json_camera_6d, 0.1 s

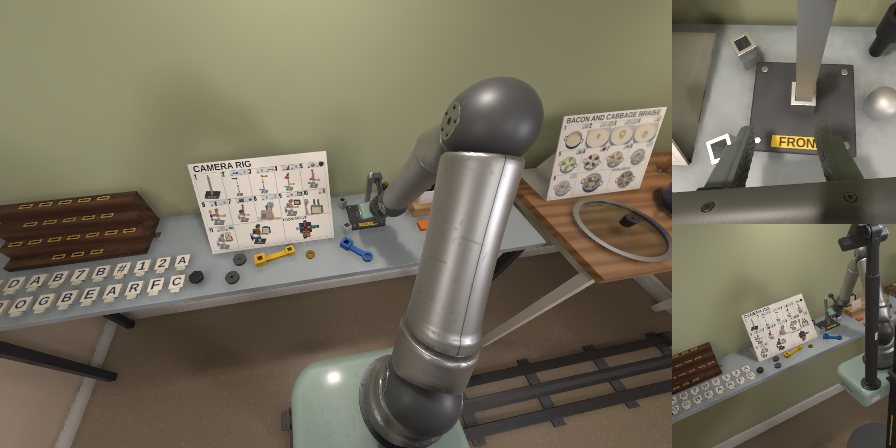R 107 -41 865, -19 7 98, 95 -23 20, 50. Base. Camera 721, 0 -64 -76
{"arm": {"position": [0.107, -0.041, 0.865], "rotation": [-0.239, -0.971, 0.024, 0.953, -0.230, 0.199], "gripper": 0.050}, "base": [0.000, 0.000, 0.000]}

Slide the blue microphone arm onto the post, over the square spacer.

{"arm": {"position": [0.091, -0.030, 0.845], "rotation": [-0.354, -0.932, 0.079, 0.905, -0.320, 0.281], "gripper": 0.050}, "base": [0.000, 0.000, 0.000]}
